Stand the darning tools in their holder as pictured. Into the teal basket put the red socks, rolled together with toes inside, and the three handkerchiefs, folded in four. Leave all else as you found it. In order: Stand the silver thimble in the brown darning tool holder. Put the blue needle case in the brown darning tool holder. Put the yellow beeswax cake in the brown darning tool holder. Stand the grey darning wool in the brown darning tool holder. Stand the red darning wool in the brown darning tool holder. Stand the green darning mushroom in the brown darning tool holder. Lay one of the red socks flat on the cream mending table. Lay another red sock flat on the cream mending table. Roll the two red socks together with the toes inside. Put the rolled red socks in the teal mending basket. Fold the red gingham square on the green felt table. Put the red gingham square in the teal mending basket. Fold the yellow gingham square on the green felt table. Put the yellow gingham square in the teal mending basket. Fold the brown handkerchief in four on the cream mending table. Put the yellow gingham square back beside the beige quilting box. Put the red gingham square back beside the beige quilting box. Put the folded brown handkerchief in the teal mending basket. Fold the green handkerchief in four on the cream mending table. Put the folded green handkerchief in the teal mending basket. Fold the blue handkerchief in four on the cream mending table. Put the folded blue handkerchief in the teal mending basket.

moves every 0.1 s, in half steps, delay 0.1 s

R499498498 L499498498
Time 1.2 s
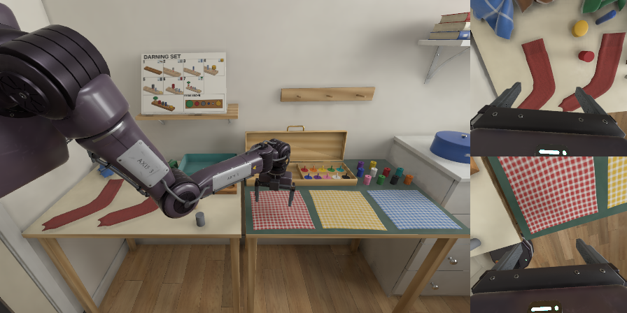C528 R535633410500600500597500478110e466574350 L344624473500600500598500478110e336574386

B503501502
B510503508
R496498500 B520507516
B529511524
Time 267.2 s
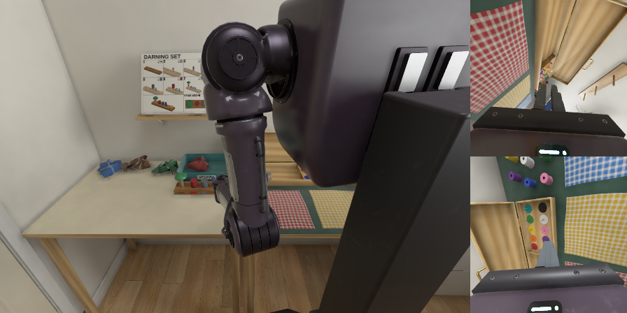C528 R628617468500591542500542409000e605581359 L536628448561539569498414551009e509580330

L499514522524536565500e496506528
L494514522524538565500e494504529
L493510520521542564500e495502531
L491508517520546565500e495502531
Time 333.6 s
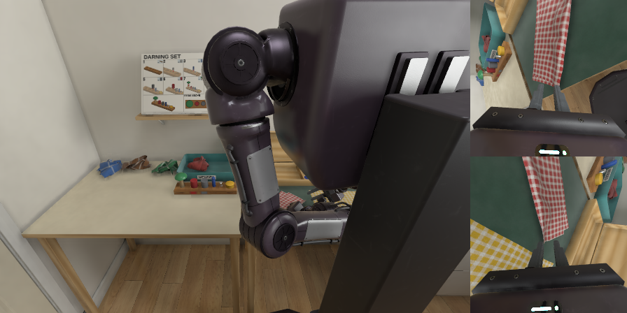C528 R583654445447573543451432554020e660565364 L545654406458572555559568456020e517580330

hold
R490496503491508493500 L494498506490508494500e492500486
R484496512483516487500 L489496516479518492500e480500477
R479496515479518484500 L483498522476522491500
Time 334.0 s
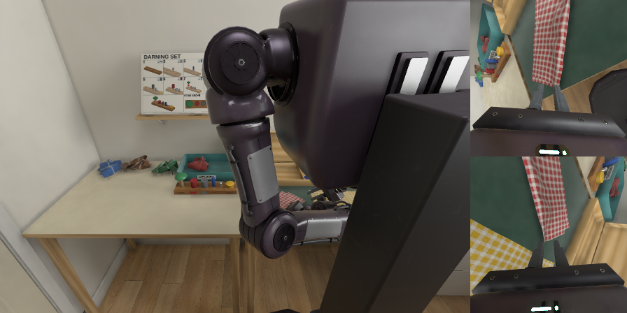C528 R582654446450575543451434557020e659566364 L545654407460574554559566452020e516580329

R479500515477520485500 L484500524476522491500
R479502515477520485500 L485502523474522492500
R480504514477520485500 L487504522474522492500
R482504513479518484500 L487506522476522491500
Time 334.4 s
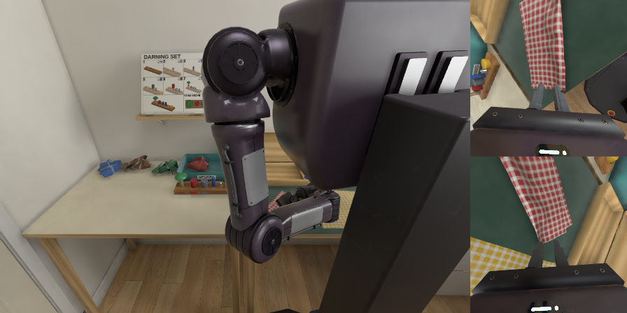C528 R578654449465586536454451574020e652571369 L542654412473586543553551432020e510581328

R482506513479518484500 L485504523476522491500
R479506512477518485500 L483506519476520491500
R479506512477520485500 L483508519476520491500
R479508512480520486500 L485508518474522492500
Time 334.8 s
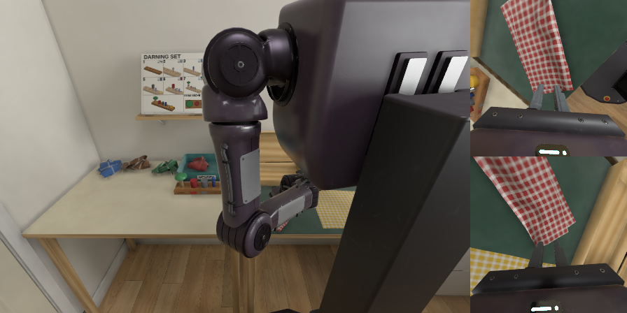C528 R574656453479595524461469587020e640577375 L539656417485594530543533416020e505582332

R481512511480518486500 L487510517474522492500
R483514510477518485500 L487512517476522491500
R482516508477518485500 L486516515476520491500
R483524507481516488500 L488526514479518492500
